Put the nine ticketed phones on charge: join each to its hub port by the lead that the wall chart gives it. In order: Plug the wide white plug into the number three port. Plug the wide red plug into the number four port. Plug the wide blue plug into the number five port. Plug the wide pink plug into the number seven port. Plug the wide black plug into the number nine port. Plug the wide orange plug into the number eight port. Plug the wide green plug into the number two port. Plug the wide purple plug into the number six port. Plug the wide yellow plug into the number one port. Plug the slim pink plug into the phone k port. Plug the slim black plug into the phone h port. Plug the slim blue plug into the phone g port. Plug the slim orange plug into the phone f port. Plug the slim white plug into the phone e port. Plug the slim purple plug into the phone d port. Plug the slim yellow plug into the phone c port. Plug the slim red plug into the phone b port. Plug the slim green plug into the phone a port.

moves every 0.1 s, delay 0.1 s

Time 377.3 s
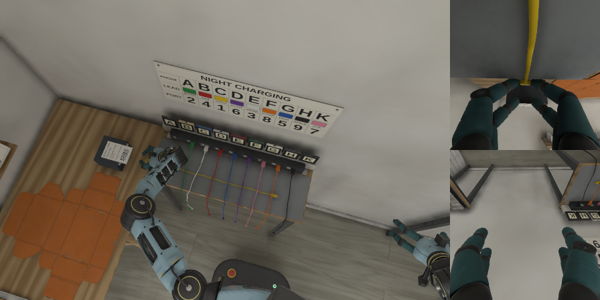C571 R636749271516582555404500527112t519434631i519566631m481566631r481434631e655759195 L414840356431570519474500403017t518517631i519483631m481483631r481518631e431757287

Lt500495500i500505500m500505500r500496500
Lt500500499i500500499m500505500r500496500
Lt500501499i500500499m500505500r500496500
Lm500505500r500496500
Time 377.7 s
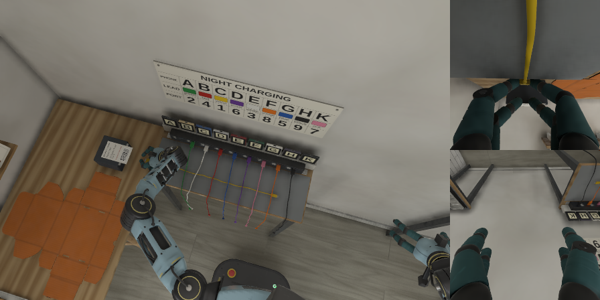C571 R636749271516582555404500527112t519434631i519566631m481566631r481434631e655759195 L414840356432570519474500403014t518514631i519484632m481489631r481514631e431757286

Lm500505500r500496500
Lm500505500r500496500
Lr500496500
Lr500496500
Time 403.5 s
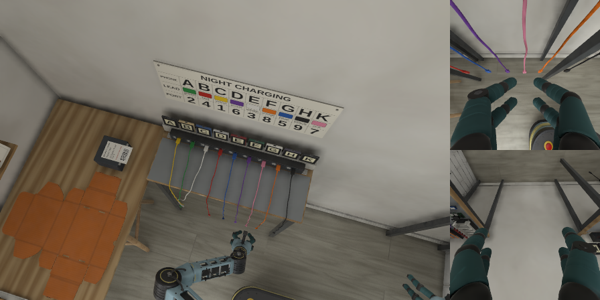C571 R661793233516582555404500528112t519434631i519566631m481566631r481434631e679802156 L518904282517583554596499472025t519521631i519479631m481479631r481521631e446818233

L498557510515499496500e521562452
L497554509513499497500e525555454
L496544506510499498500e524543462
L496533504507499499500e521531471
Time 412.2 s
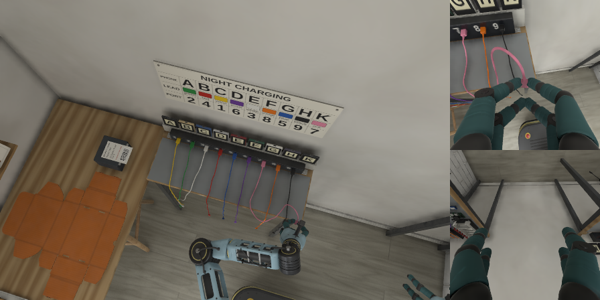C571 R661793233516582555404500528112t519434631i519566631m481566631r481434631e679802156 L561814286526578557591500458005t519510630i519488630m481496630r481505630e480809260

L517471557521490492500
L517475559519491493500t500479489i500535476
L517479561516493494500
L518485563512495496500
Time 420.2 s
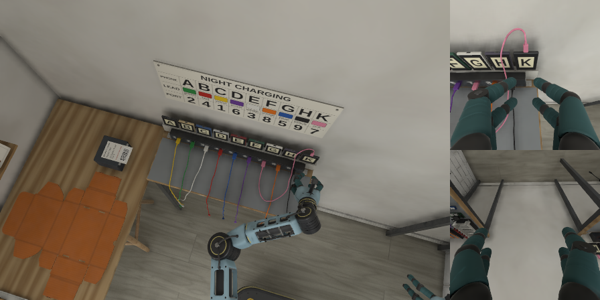C571 R661793233516582555404500528112t519434631i519566631m481566631r481434631e679802156 L573806324518565574596503473026t518521631i519479631m481479631r481520631e495802264

L479494446476500505500e497490501
L479499447476500505500e497492501
L479506447477500505500e497497500
L479519449479500505500e489507498
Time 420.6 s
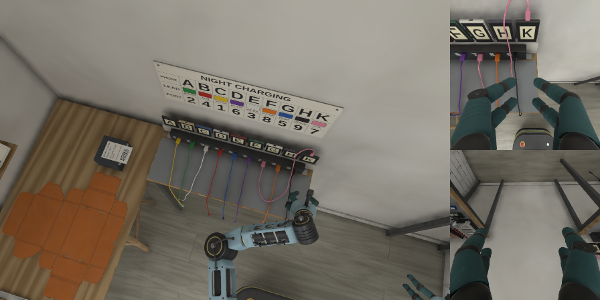C571 R661793233516582555404500528112t519434631i519566631m481566631r481434631e680802156 L565805305515582555596501472026t518521631i519479631m481479631r481520631e493800264

L480530450482500504500e485510497
L481540452484500504500e480516495
L481548452486500504500e479521493
L482552453487500504500
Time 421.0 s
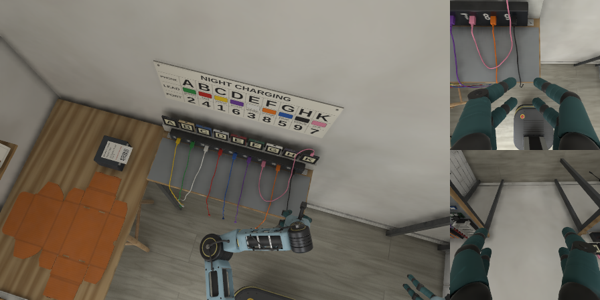C571 R661793233516582555404500528112t519434631i519566631m481566631r481434631e680802156 L559813289512592538596499472026t518521631i519479631m481479631r481520631e489803263

L482554455487500504500
L484556460489500503500
L487560466
L490564475
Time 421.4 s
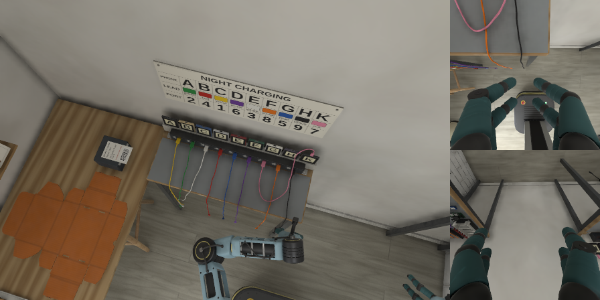C571 R661793233516582555404500528112t519434631i519566631m481566631r481434631e680802156 L554830274508596526596500472026t518521631i519479631m481479631r481520631e482812260

L493568483500500500500
L495570489503500499500
L496572493505500498500e480523479
L497572496506500498500e482521479
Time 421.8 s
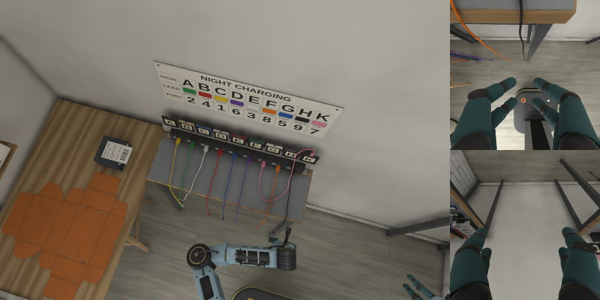C571 R661793233516582555404500528112t519434631i519566631m481566631r481434631e680802156 L552851268507597524596500473026t518521631i519479631m481479631r481520631e475821254

L498573497507500498500e485520480
L498573499509501497500e488525476
L499573502512501496500e490534468
L500572505516501495500e493541459
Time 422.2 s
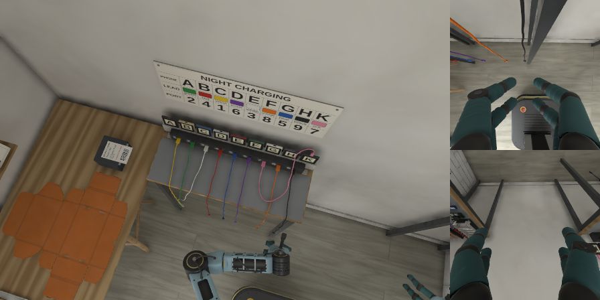C571 R661793233516582555404500528112t519434631i519566631m481566631r481434631e679802157 L551871268508595530596500473026t518521631i519479631m481479631r481520631e471828247

L501572508519500494500e496544452
L502571510521501494500e500543448
L502570512522503494500e503540446
L501567514521507495500e507535449
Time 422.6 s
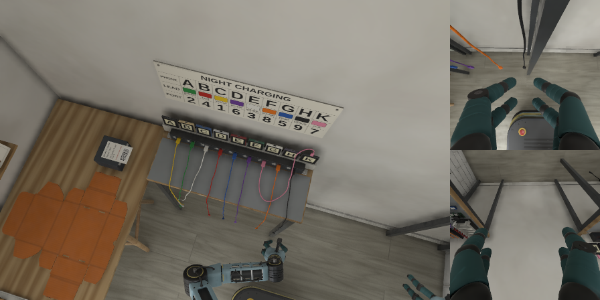C571 R661793233516582555404500528112t519434631i519566631m481566631r481434631e679802157 L552894270513589545596499473026t518521631i519479631m481479631r481520631e469842234

L500563516518510497500e511529454
L499556517514512499500e513522463
L499549517511513500500e515517472
L499537514508512501500e513512481
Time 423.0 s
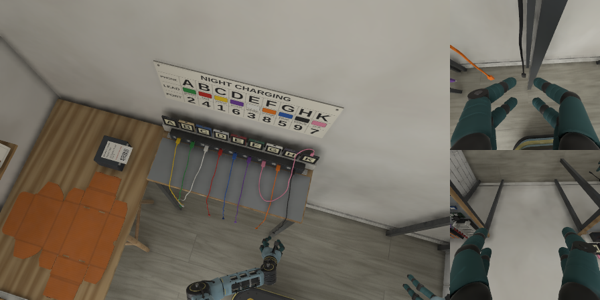C571 R661793232516582555404500528112t519434631i519566631m481566631r481434631e679802156 L553917277522576561594502465026t518521631i519479631m481479631r481520631e473852220

L498526510506509501500e510508488
L498515506e506505493
Le504502496
hold
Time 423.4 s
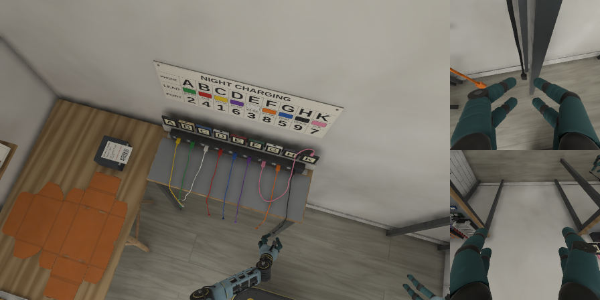C571 R661793233516582555404500528112t519434631i519566631m481566631r481434631e679802156 L553927281528572564589506455026t518521631i519479631m481479631r481520631e476855215

hold
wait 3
L500500500
L501500501
hold
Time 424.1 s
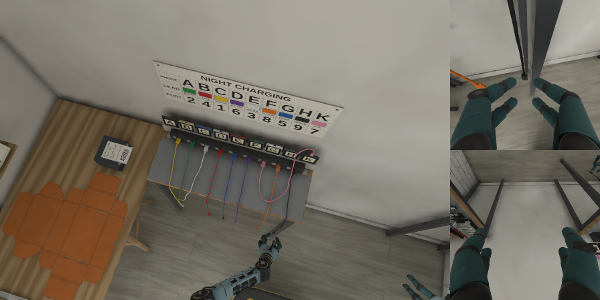C571 R661793233516582555404500528112t519434631i519566631m481566631r481434631e679802157 L553928281528571564589506455026t518521631i519479631m481479631r481520631e477855214

hold
hold
hold
L500502503502501498500
L501506505503501496500e504504493
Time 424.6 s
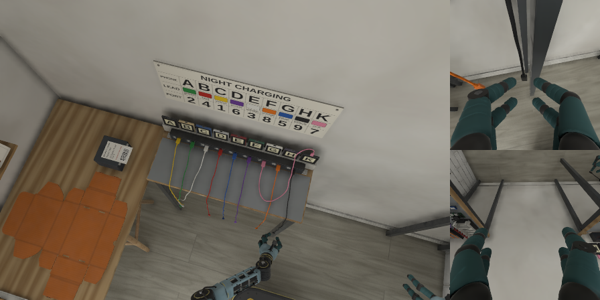C571 R661793233516582555404500528112t519434631i519566631m481566631r481434631e679802157 L554928281528571564589506455026t518521631i519479631m481479631r481520631e477855215

L502511509505502492500e510507487
L502515512507503490500e516510481
L502515510507503491500e518509481
L501513507505503493500e517508483
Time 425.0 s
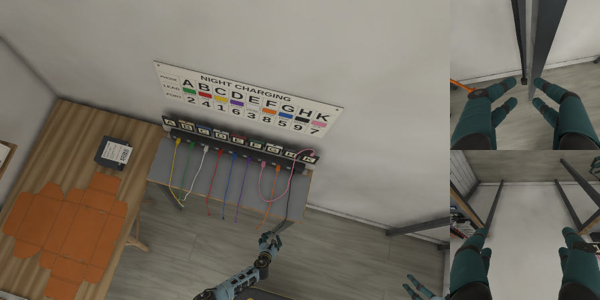C571 R661793233516582555404500528112t519434631i519566631m481566631r481434631e679802157 L555930284534566567588502453026t518521631i519479631m481479631r481520631e480857212

hold
hold
hold
hold
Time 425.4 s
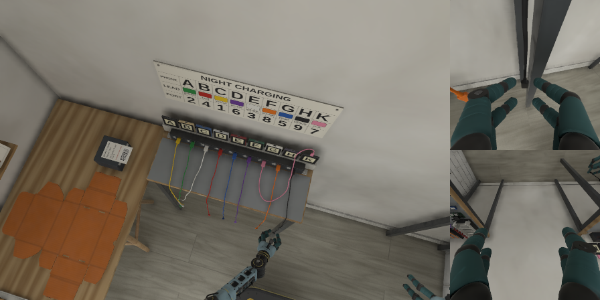C571 R661793233516582555404500528112t519434631i519566631m481566631r481434631e679802156 L555934286539561569587499451026t518521631i519479631m481479631r481520631e484859208

hold
Lt500494500i500506500m500504501r500496501
hold
Lm500504500r500496500
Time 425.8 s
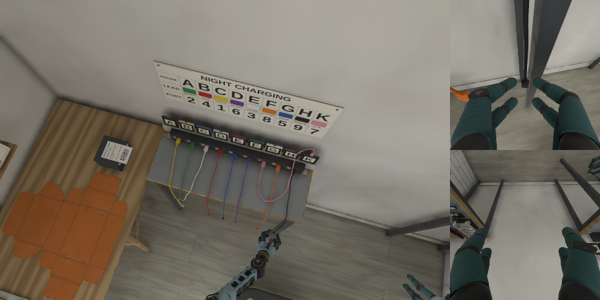C571 R661793233516582555404500528112t519434631i519566631m481566631r481434631e679802156 L555934286539561569587499451021t518518631i519481632m481481631r481519631e484859207

Lt500494500i500506500m500506500r500494500
Lt500494500i500506500m500506500r500494500
Lt500494500i500506500
Lt500499500i500501500m500506500r500494500
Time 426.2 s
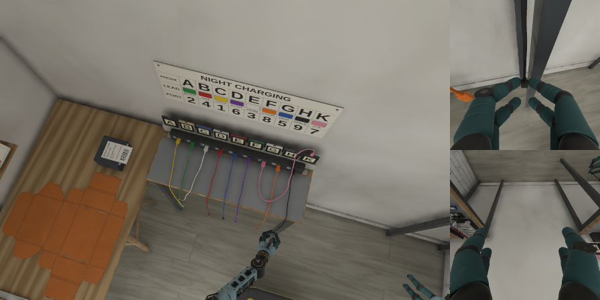C571 R661793233516582555404500528112t519434631i519566631m481566631r481434631e679802156 L555934286539561569587499451010t518512632i519486632m481486631r481514631e484859207

Lt500500499i500501499m500506500r500494500
Lm500506500r500494500
Lt500498499i500504498
Lt500488496i500517493m500513493r500487493
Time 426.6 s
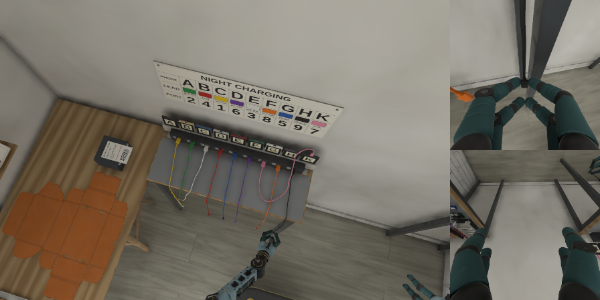C571 R661793233516582555404500528112t519434631i519566631m481566631r481434631e679802156 L555934286539561569587499451010t518512631i519486632m481493632r481507632e484859207

Lt500480490i500530484m500525483r500475483
Lt500474485i500537475m500533474r500467474
Lm500531476r500469476
Lt500477486i500537475
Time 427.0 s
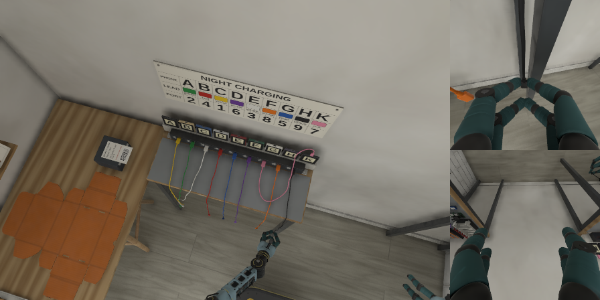C571 R661793233516582555404500528112t519434631i519566631m481566631r481434631e679802156 L555934286539561569587499451005t518509630i519488631m481495630r481505630e484859207

Lt500477487
hold
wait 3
L498499498499498500500
L497499495498496501500e500501493
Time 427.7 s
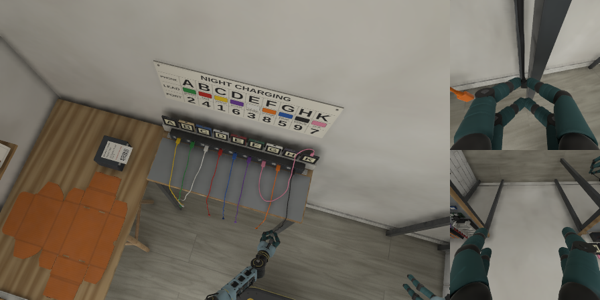C571 R661793233516582555404500528112t519434631i519566631m481566631r481434631e679802156 L555934286539561569587499451005t518509630i519488631m481495630r481505630e484859207

L494497490496493502500e500502487
L492496485494490502500e501502481
L489494480491486503500e502503475
L486493476489483504500
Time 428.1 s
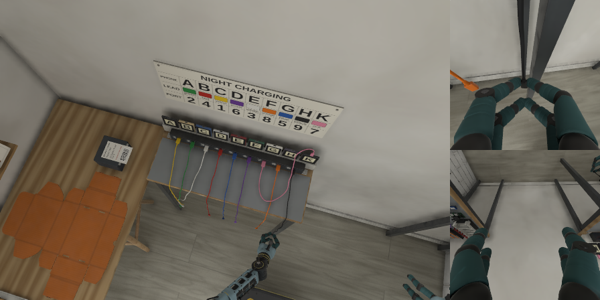C571 R661793233516582555404500528112t519434631i519566631m481566631r481434631e679802156 L553933283533565569591498458005t518509630i519488631m481495630r481505630e484859204

L482492476487482505500
L479490477486482505500
L475487480485482505500
L471483483484482504500
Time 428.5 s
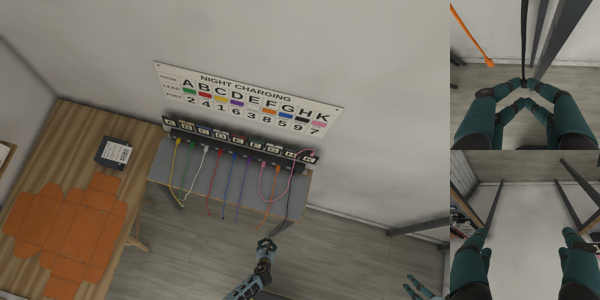C571 R661793232516582555404500528112t519434631i519566631m481566631r481434631e680802156 L548931277519574565597498474005t518509630i519488631m481495630r481505630e483860197

L467479487482483503500
L464475490481484502500
L464469492481486502500e486495502
L466461494481487501500e486495506
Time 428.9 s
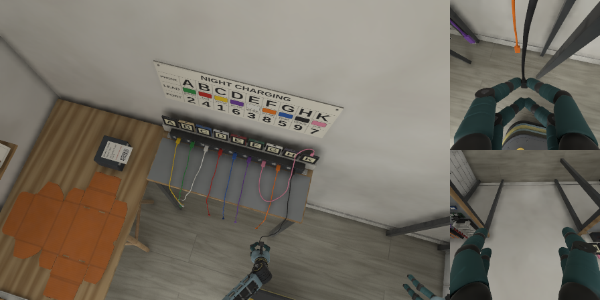C571 R661793233516582555404500528112t519434631i519566631m481566631r481434631e680802156 L537924271504587550600498495005t518509630i519488631m481495630r481505630e481859194

L470452494482488501500e489496508
L473443495482489500500e493498510
L476437495483491500500e497499513
L479433496485492499500e499500519
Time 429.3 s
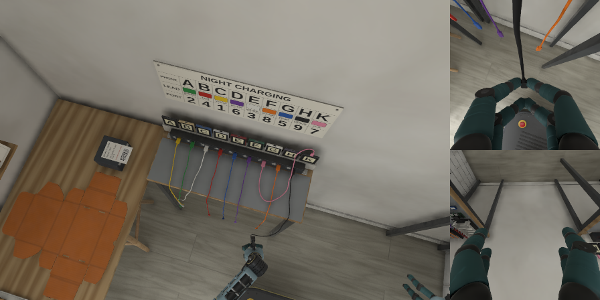C571 R661793233516582555404500528112t519434631i519566631m481566631r481434631e679802157 L527909269498595532600499508005t518509630i519488631m481495630r481505630e476858195

L484431498488494499500e499499525
L488430499492495500500e502499529
L493429501e502496536
L497428503e476478559
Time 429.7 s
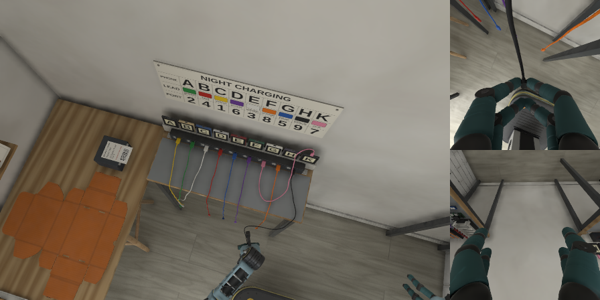C571 R661793233516582555404500528112t519434631i519566631m481566631r481434631e679802156 L523888268498598520599499515005t518509630i519488631m481495630r481505630e476857201

L499428503500500501500e454454579
L498429503501500501500e446435585
L496431505502501501500e456429576
L496432508504501501500e470431562
